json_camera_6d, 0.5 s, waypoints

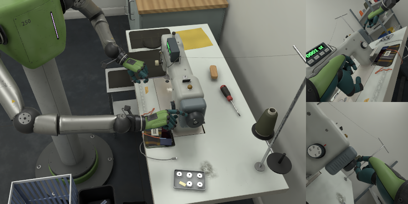R 89 100 1190, 72 50 49, 68 -66 -32, 0, tips 32 78 95, 29 110 121, 6 40 64, -10 37 59, -22 37 55. L -48 -92 1460, 43 77 47, -73 0 68, 12, tips 18 -28 107, 18 -66 108, 6 -44 74, -10 -40 66, -22 -39 59. Camera 1127, 1 -67 -74
{"right": {"position": [0.089, 0.100, 1.190], "rotation": [-0.165, -0.560, 0.812, 0.677, -0.663, -0.319], "gripper": 0.000, "thumb": [0.032, 0.078, 0.095], "index": [0.029, 0.110, 0.121], "middle": [0.006, 0.040, 0.064], "ring": [-0.010, 0.037, 0.059], "little": [-0.022, 0.037, 0.055]}, "left": {"position": [-0.048, -0.092, 1.460], "rotation": [-0.526, 0.635, -0.566, -0.733, 0.000, 0.681], "gripper": 0.012, "thumb": [0.018, -0.028, 0.107], "index": [0.018, -0.066, 0.108], "middle": [0.006, -0.044, 0.074], "ring": [-0.010, -0.040, 0.066], "little": [-0.022, -0.039, 0.059]}}

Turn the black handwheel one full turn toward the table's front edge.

{"right": {"position": [0.125, 0.080, 1.177], "rotation": [-0.206, -0.627, 0.752, 0.845, -0.501, -0.186], "gripper": 0.000, "thumb": [0.033, 0.079, 0.094], "index": [0.029, 0.110, 0.122], "middle": [0.005, 0.041, 0.063], "ring": [-0.010, 0.038, 0.059], "little": [-0.022, 0.037, 0.055]}, "left": {"position": [-0.048, -0.091, 1.460], "rotation": [-0.526, 0.634, -0.566, -0.733, 0.000, 0.681], "gripper": 0.012, "thumb": [0.018, -0.027, 0.107], "index": [0.018, -0.066, 0.108], "middle": [0.006, -0.044, 0.074], "ring": [-0.010, -0.041, 0.066], "little": [-0.021, -0.039, 0.059]}}
